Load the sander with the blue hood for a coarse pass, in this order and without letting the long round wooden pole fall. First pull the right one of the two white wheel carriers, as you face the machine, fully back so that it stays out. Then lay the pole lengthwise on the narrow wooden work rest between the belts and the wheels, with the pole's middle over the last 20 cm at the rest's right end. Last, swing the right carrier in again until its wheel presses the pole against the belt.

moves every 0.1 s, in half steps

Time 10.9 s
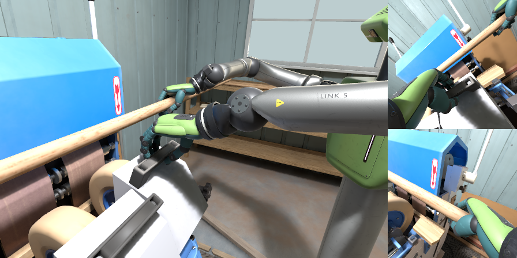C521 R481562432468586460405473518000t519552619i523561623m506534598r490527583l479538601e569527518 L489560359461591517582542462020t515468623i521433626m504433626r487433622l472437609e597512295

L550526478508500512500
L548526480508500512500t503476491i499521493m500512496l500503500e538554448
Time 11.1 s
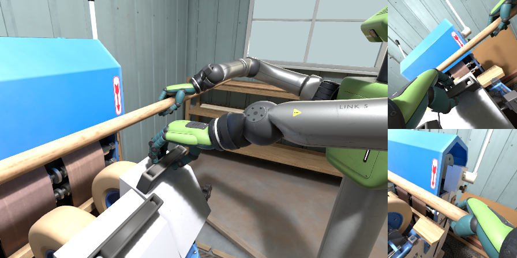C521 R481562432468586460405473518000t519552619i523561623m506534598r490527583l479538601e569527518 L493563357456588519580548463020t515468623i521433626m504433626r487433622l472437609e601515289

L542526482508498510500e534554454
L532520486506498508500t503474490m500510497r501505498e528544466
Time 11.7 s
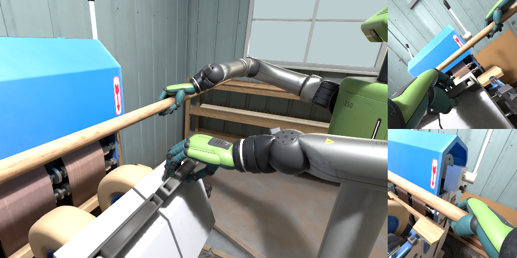C521 R481562432468586460405473518000t519552619i523561623m506534598r490527583l479538601e569527518 L500567354449583522575556465020t515469624i521434626m503434626r487433622l473438609e608526281

L506504500502500498500t503474489i499520493m501510496
R502492500490500504500
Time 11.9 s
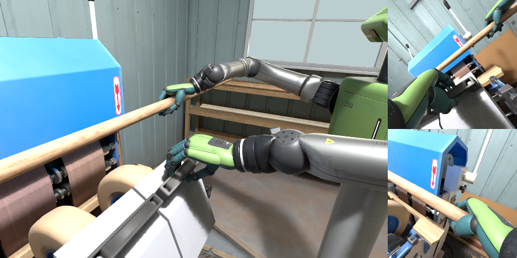C521 R481562432468586460405473518000t519552619i523561623m506534598r490527583l479538601e569527518 L500567354448583522575556465020t515469624i521434626m504434626r487433622l473438609e608527281

hold
hold
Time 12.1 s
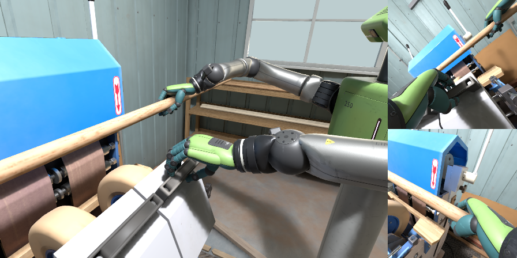C521 R481562432468586460405473518000t519552619i523561623m506534598r490527583l479538601e569527518 L500567354448583522575556465020t515469624i522434626m504434626r487433622l473438609e608527281

R496504502 L504504500t501486496i499510498m500505499r500502499l500501500
R492516504 L502502500502500496500t500499500i499500500m499500500r500501500l500500501e498478508
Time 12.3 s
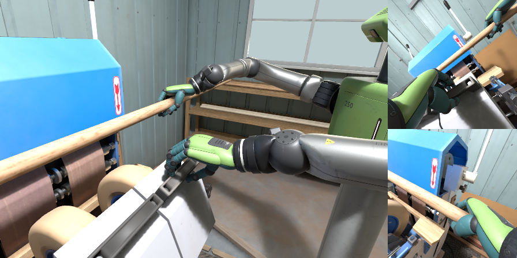C521 R480563432468586460405473518000t519552619i523561623m506534598r490527583l479538601e568528518 L500566354448583522575556465021t515470624i521434626m504433626r487433622l473438609e608527281

R486532506492500504500 L500500502t500501500i500499500m500499500r500499500l500499500
R482540510 L498500502500500496500t500501500i500499500m500498500r500498500l500498500
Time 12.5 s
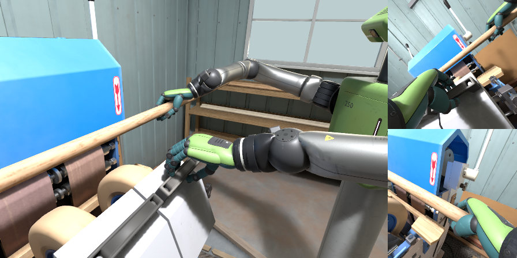C521 R478568433468586461405473518000t519552619i523561623m506534598r490527583l479538601e568530518 L500566354449583522576555466024t515472624i521433626m504432626r487432622l473438609e608524282

R478552510492500504500 Lt500501499i501498499m501498499r500497500
R474560512492500504500 Lt500502500i500497500m500497500r500497500l500497500
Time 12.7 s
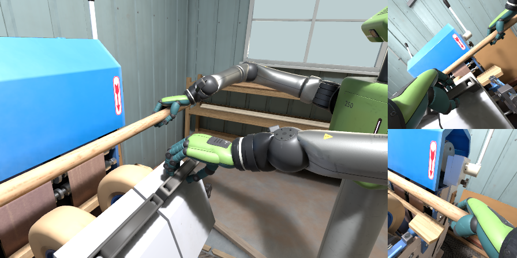C521 R476575434469587461405474517000t519552619i523561623m506534598r490527583l479538601e567532517 L500566354450584522576555465026t515473624i522432626m504431626r487431622l473437609e607523282

R472564512492500504500 Lt500509500i500492500m500493500r500493500l500487500
R474564512 Lt500511500i500492500m500493500r500493500l500487500
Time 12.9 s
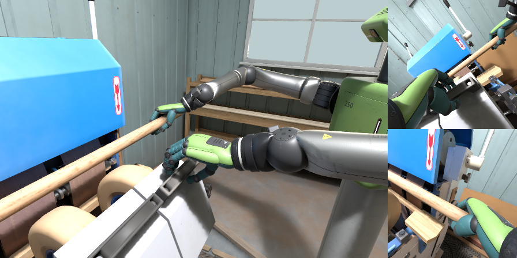C521 R472583435469587462405474517000t519552619i523561623m506534598r490527583l479538601e565536517 L500567354450584522576555465034t515477624i521427626m504427626r487427622l472430610e607523282

R474564514 Lt500508500i500495499m500496499r500495499l500486499
R474566514 Lt500503500l500494500
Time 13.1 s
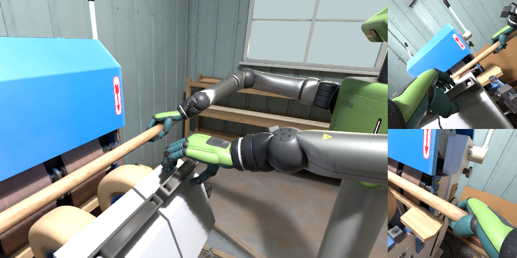C521 R469591437469587462405474517000t519552619i523561623m506534598r490527583l479538601e564540516 L500567354450584522576555465043t515482624i522424626m504425625r487424622l473422609e607523282

R476564512 Ll500498500
R480560510 Lr501500500l500501500
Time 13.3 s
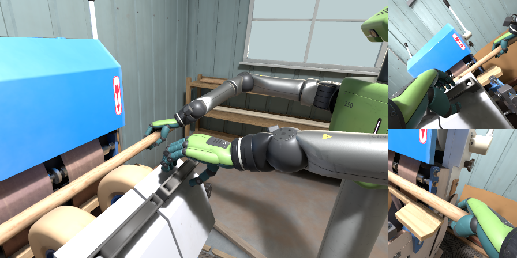C521 R467597437469587462405474517000t519552619i523561623m506534598r490527583l479538601e563544514 L500567354450584522576555465043t515482624i521424625m504425625r487424621l472421609e607523282

R484554510
R488550508
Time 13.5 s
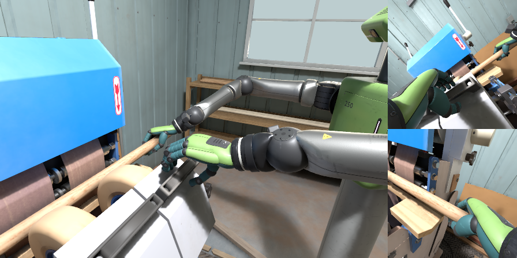C521 R465605439469587462405474517000t519552619i523561623m506534598r490527583l479538601e562548513 L500567354450584522576555465043t515482624i521424625m504425625r488424621l472422609e607523282

R492542504
R496536502
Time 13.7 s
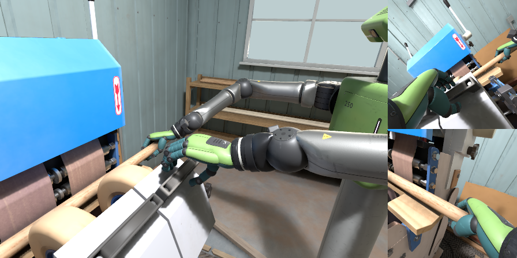C521 R464610439469587462405474517000t519552619i523561623m506534598r490527583l479538601e562551512 L500567354450584522576555465042t515482624i521424625m504425625r488424621l472422609e607523282

R498528502
R500522502
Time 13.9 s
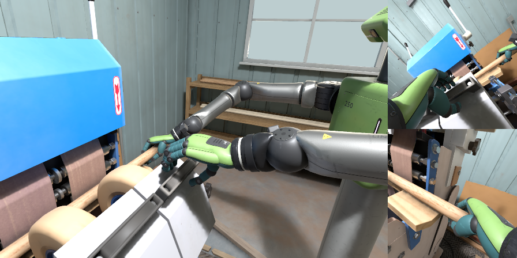C521 R464614439469587462405473517000t519552619i523561623m506534598r490527583l479538601e562554511 L500567354450584522576555465042t515482624i521424625m504425625r488424621l472422609e607523282

R500512500
R500506500
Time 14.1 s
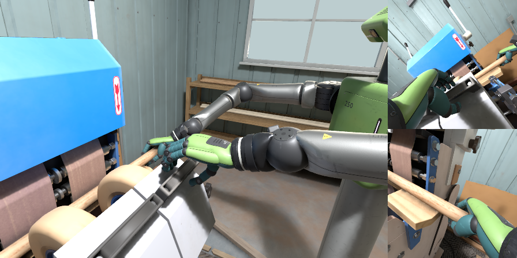C521 R464615439468586461405473517000t519552619i523561623m506534598r490527583l479538601e562556511 L500567354450584522576555465042t515482624i521424625m504425625r488424621l472422609e607523282

R502502500
hold
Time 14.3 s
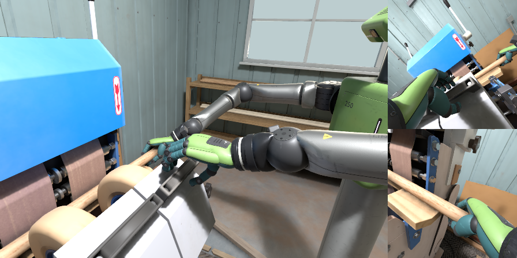C521 R464616439468586461405473517000t519552618i523562623m506534598r490527583l479538601e562556511 L500567354450584522576555465042t515482624i521424625m504425625r488424621l472422609e607523282

hold
R500506500502500498500t500518490i499492497m500496495r500498496 Lt500498500i500503500m500502500r500502500l500503500
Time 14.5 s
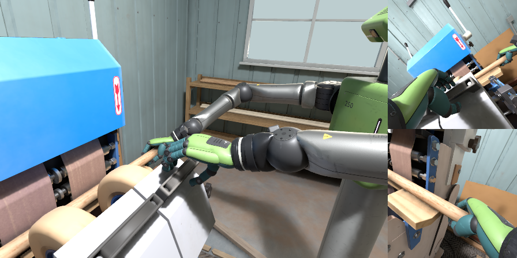C521 R464616439469587461405473517000t519553618i523562623m506534597r490527582l479538601e562556511 L500566354450584522576555465042t515482624i521424625m504425625r488424621l472422609e607523282

Rt500506497i500497499m500499498r500499498l501500500 Lt500496500i500505500m500504500r500505500l500506500
Rt500498500i500501500m500501501r500500501l500501500 Lt500496500
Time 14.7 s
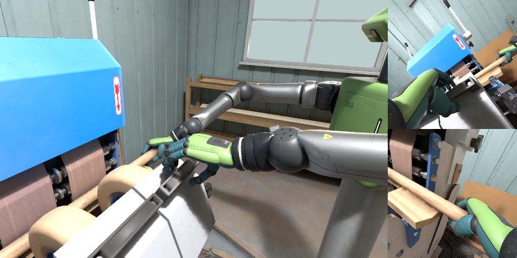C521 R464616439470588463405474516000t519552618i523562623m506534597r490527582l479538602e561555510 L500566354450584522576555465037t515480624i521428625m504428625r488427621l472426609e607523282

Rt500497500i500502500m500502501r500501501l499501500 Lt500496500i500505500m500504500r500504500l500505500
Rt499497500i500502500m500502501r500502501l499501500 Lt500497500i500505500m500504500r500504500l500505500
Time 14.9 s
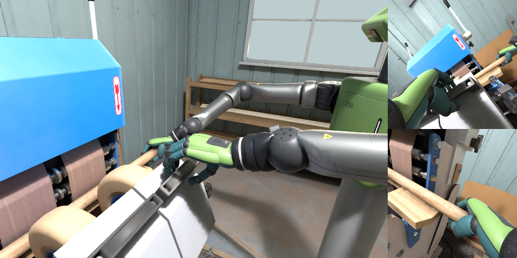C521 R464616439469588463405474517000t520551618i523564623m505535598r490527584l478540602e561555510 L500566354450584522576555465033t515478624i521430625m504430625r488429621l472429609e607523282

Rt499497500i500502500m500503501l499501500 Lt500497500i500505500m500504500r500504500l500505500
Rt498486503i500507501m499510509r500510515l496509503 Lt500497500i500505500m500504500r500504500l500505500
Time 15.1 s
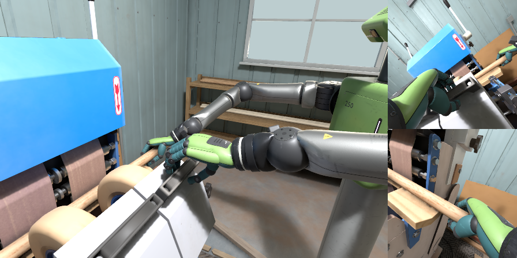C521 R464615439469588463405474517000t520550618i523565623m506536599r490529585l478541602e561555510 L500566354450584522576555465028t515476624i521433625m504432625r488432621l472432609e607523282

Rt497475505i499514502m499527521r499526528l495526506 Lt500496500i500505500m500504500r500504500l500505500
Rt496470505i499519502m497538522r498547533l495533507 Lt500496500i499500500m500504500r500504500l500505500
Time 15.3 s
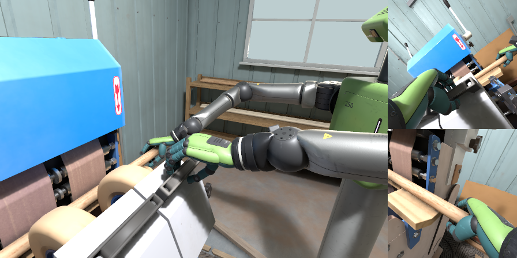C521 R464615439469587462405474517015t518534622i522574625m503553614r489544606l472556607e561555510 L500566354450584522576555465025t515474624i522434626m504434625r488434621l472435609e607523282

Rt497470504i499520501m498536516r498538521l498533505 Lt500496500m500499500r500504500l500505500
Rt498476502i499518500m501524507r499529509l500528501 Lt500496500r500499500l500505500
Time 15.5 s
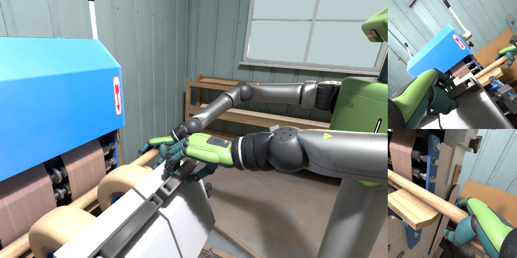C521 R464615439469587462405474517051t516516624i522587626m503577624r488573620l471578610e561555510 L500566354450584522576555465024t515473624i521433626m504433625r488434622l472438609e607523282

Rt499483501m501517503r500516502l501516499 Lt501491498i500508498m500503499r500502500l500501500
Ri499504500r500515501l502507499 Lt502481494i500514496m500507498r500503499
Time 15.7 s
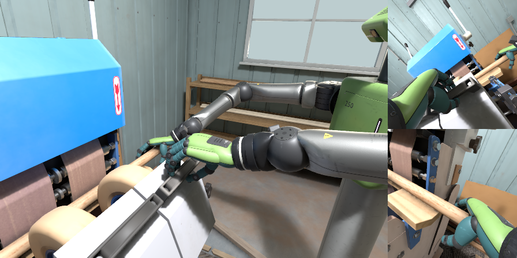C521 R464615439469587462405474517070t515506625i521595626m504586625r488583621l472588610e561555511 L500566354450584522576555465022t515471624i521434625m504434625r488434622l472439609e607523282

Ri500499500m500506500l501503499 Lt503472489i500518494m500509497r500505499l501501500
Ri500496500l500505498 Ll501502500
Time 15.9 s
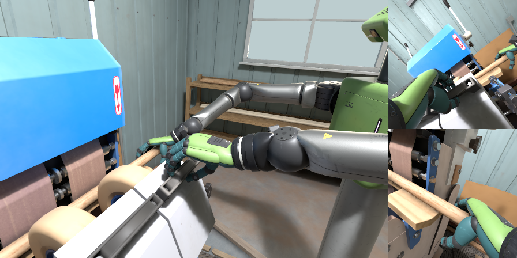C521 R464615439469587462405474517073t515504625i521594626m504589625r488589621l472590609e561555511 L500566354450584522576555465020t516470624i521435625m504434625r488434622l472439609e607523282

Ri500496500r500502500 Lm500509497
R502508500m500501500 L498502500502500498500i499517495r500505498
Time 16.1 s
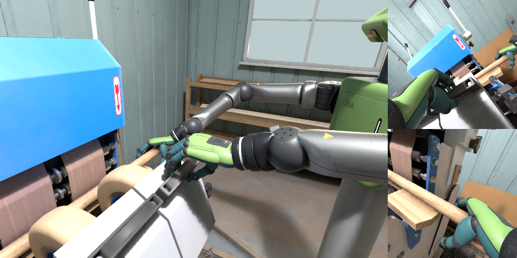C521 R464615439469587462405474517072t515503625i521591626m504590625r488590621l473589609e561555511 L500566354450584522576555465020t516470624i522435625m504435625r488434622l472439609e607523282

R502498500 Ll500503499
R502482500 L500502500
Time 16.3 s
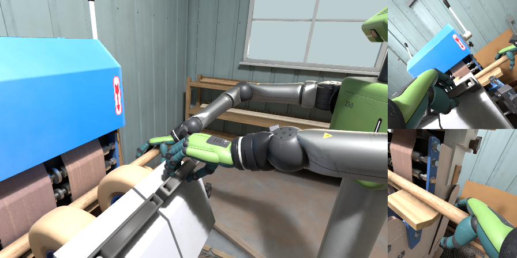C521 R464614439469587462405474517072t515503625i521591626m504590625r488590621l473589609e562555511 L500566354450584522576555465020t516471624i522436626m504435625r487435621l472439609e607522282

R502462500 L500502500
R502442500e502460508
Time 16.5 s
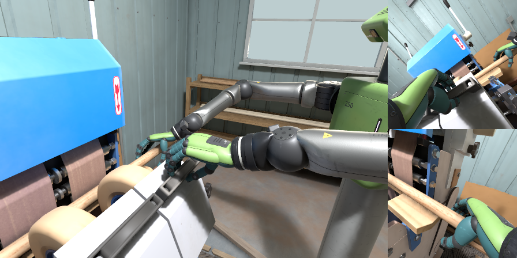C521 R464609439469587461405474517072t515503625i521591626m504590625r488590621l473589609e562553511 L500566354450584522576554465020t516471624i522436626m504435625r487435621l472439609e607522282

R504424502
R510414502
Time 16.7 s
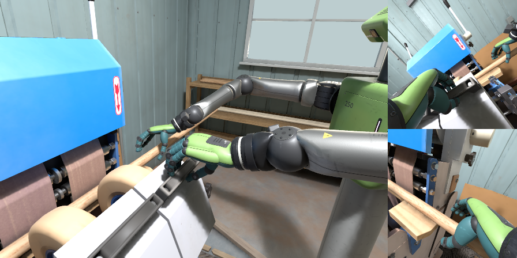C521 R465600439469587461405473517072t515503625i521591626m504590625r488590621l473589609e562547513 L500566354450584522576554465020t516471624i522436626m504435625r487435621l472439609e607522282

R522412502
R536416504
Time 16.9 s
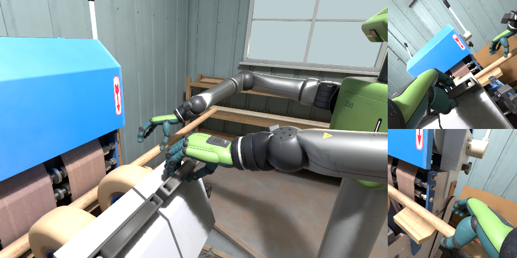C521 R468590439469587461405473517072t515504625i521591626m504590625r488590621l473589609e564542515 L500566354450584522576554465020t516471624i522436626m504435625r487435621l472439609e607522282

R546430508
R550442508
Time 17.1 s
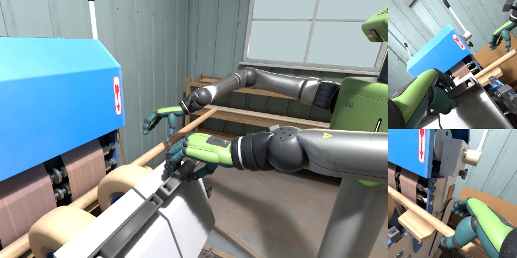C521 R473583440469587462405474517072t515504625i521591626m504590625r488590621l473589609e567539519 L500566354450584522576554465020t516471624i522436626m504435625r487435621l472439609e607522282

R546452508
R540458506e524476524
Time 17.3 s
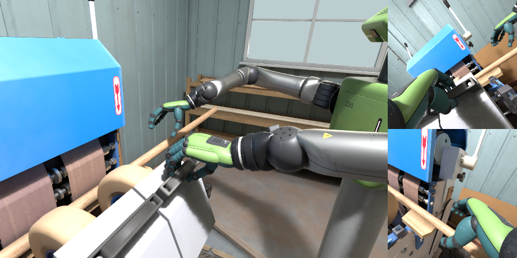C521 R478578441469587462405474517072t515504625i521591626m504590625r488590621l473589609e570537522 L500566354450584522576554465020t516471624i522436626m504435625r487435621l472439609e607522282

R532468506
R526474504
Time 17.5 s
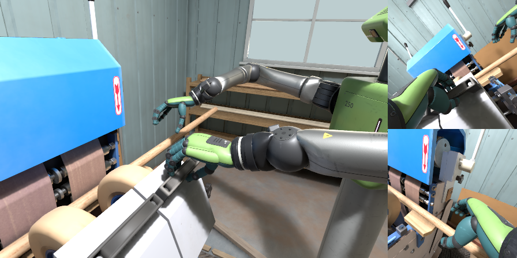C521 R481575442469587462405474517072t515504625i521591626m504590625r488590621l473589609e572534524 L500566354450584522576554465020t516471624i522436626m504435625r487435621l472439609e607522282

R514488502
hold
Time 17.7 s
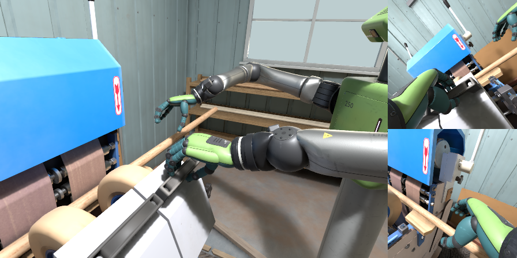C521 R483574442469587462405474517072t515504625i521591626m504590625r488590621l473589609e573534525 L500566354450584522576554465020t516471624i522436626m504435625r487435621l472439609e607522282

R500500500
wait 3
R500502500
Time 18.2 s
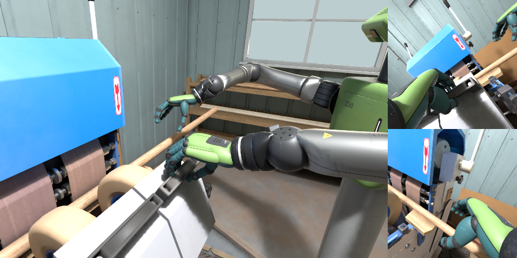C521 R483574442469587462405474517072t515504625i521591626m504590625r488590621l473589609e573534525 L500566354450584522576554465020t516471624i522436626m504435625r487435621l472439609e607522282

hold
hold
hold
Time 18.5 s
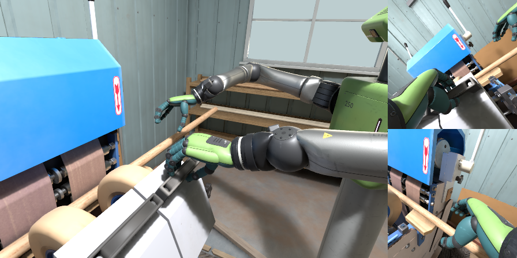C521 R483574442469587462405474517072t515504625i521591626m504590625r488590621l473589609e573534525 L500566354450584522576554465020t516471624i522436626m504435625r487435621l472439609e607522282

L496500502500500498500e494484510
L490496506500500496500e490466518
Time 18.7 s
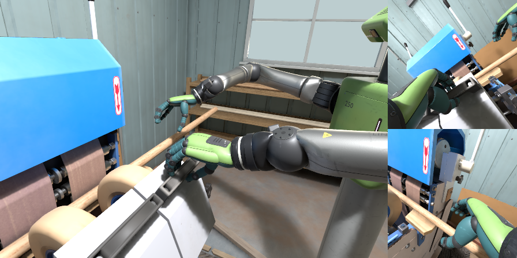C521 R483574442469587462405474517072t515504625i521591626m504590625r488590621l473589609e573534525 L500566354451584522576554465020t515471624i522436626m504436625r487435621l472440609e607521283

L484492508498500494500t502472489r501503499l500501500e484456528
L478488510496500492500m501506498r501502500e480448538
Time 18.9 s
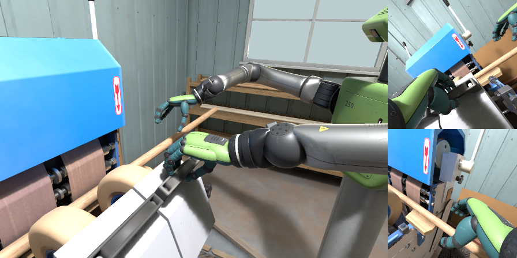C521 R483574442469587462405474517072t515504625i521591626m504590625r488590621l473589609e573534525 L499566355453585522578552464020t515473624i521438625m504437625r487437621l472441608e606516286

L472484512496498490500
R498502500 L470484514496498490500
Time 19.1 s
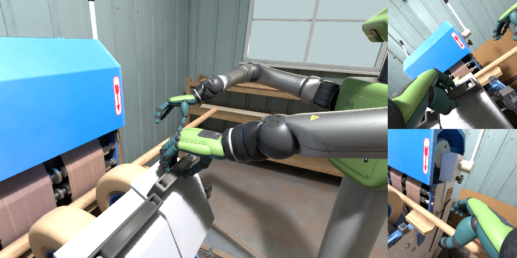C521 R483574442469587462405474517072t515504625i521591626m504590625r488590621l473589609e573534525 L497564356456587520580549464020t515473624i521438625m504437625r488436621l472441609e603510291

L472486512498500492500
L478490510498500494500
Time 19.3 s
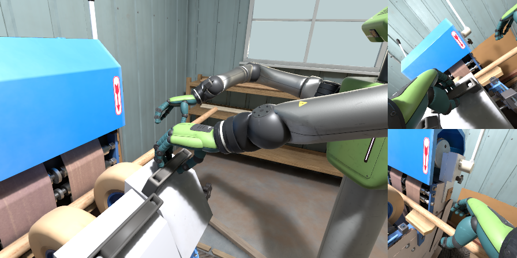C521 R483574442469587462405474517072t515504625i521591626m504590625r488590621l473589609e573534525 L494563357458589519581546463020t515472624i522437625m504437625r488436622l472440609e601502297

L482492506496500494500e486474534
L482492506496500494500e486500512
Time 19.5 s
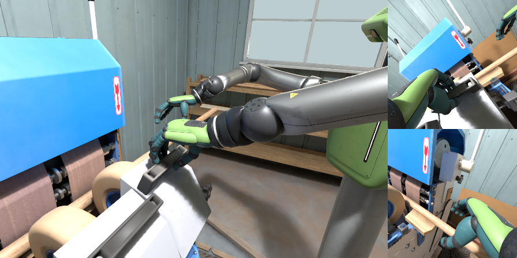C521 R482574442469587462405474517072t515504625i521591626m504590625r488590621l473589609e573534525 L492561358460590518582544463020t515471624i522436626m504435625r488435622l472439609e599499302

R500498500 L480492508498500492500t502473490i498517494m500508497r500504499e482520500
L480492508496498488500
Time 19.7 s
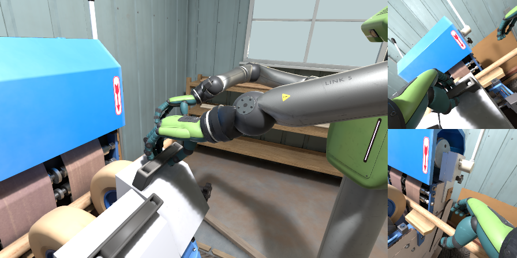C521 R482574442469587462405474517072t515504625i521591626m504590625r488590621l473589609e573534525 L489560359462591517583542462020t515469623i521434626m504434626r488434622l472438609e597501302

L482494508496498488500t502475491i499520493m500510496r500506498l500504499
L484496506496500490500e480530498
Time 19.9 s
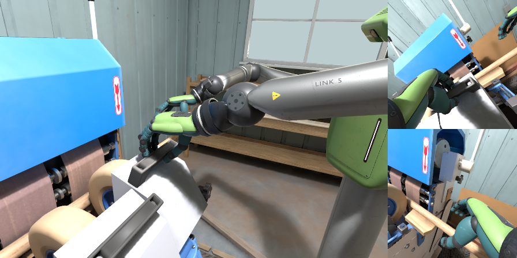C521 R482574442469587462405474517072t515504625i521591626m504590625r488590621l473589609e573534525 L487559361466593515584537461020t515469624i520435626m504434626r488434622l472438609e595504302

L488498504498500492500e484530496
L492498502e488522498
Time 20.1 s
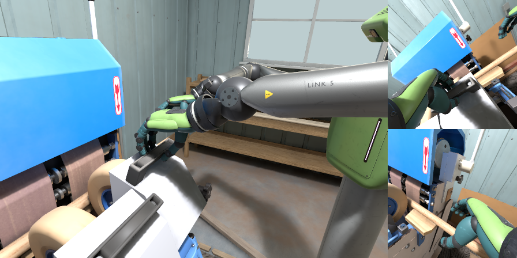C521 R482574442469587462405474517072t515504625i521591626m504590625r488590621l473589609e573534525 L485559361469594514585535461020t515471624i521436626m504435625r488435622l472439609e593507302

L496500500500498498500e494510500
R500502500 Lt503472489i499516494m501507497r501503499l500501500
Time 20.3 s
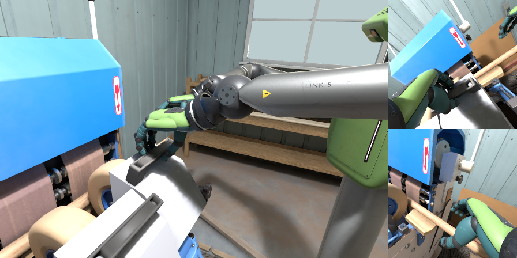C521 R483574442469587462405474517072t515504625i521591626m504590625r488590621l473589609e573534525 L485559361469594514586534461020t515472624i521437626m504436625r488436621l472440609e592509301

hold
hold
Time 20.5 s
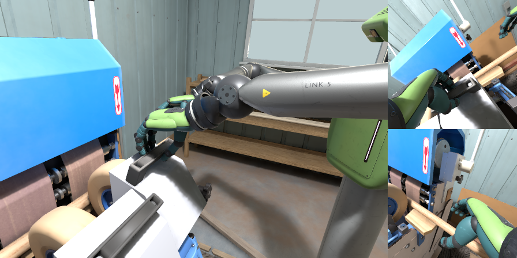C521 R483574442469587462405474517072t515504625i521591626m504590625r488590621l473589609e573534525 L485559361469594514586534461020t515472624i521437625m505436625r488436621l472440609e592509301

Lt501481494i500510497m500504499r500502500
L498500500t500495499i500502499m500501499r500501500l500501500
Lt500501500i500499500m500499500r500499500l500499500
Lt500501500i500499500m500498500r500498500l500498500
Lt500501500i500498500m500498500r500497500l500497500
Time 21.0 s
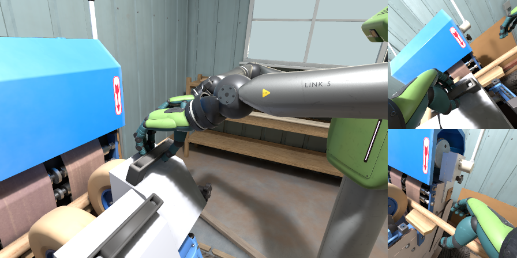C521 R483574442469587462405474517072t515504625i521591626m504590625r488590621l473589609e573534525 L485559361469594514586534461024t515474625i521435626m505435625r488435622l472439609e592508302

Lt500502500i500497500m500497500r500497500l500496500
Lt500506500i500493500m500493500r500494500l500491500
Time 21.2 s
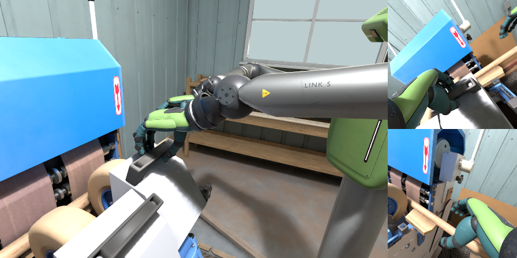C521 R483574442469587462405474517072t515504625i521591626m504590625r488590621l473589609e573534525 L485559361469594514586534461026t515475625i521434625m505433625r488433622l472437609e592508301

Lt500509499i500491500m500492500r500492500l499486500
Lt500506500l500488500
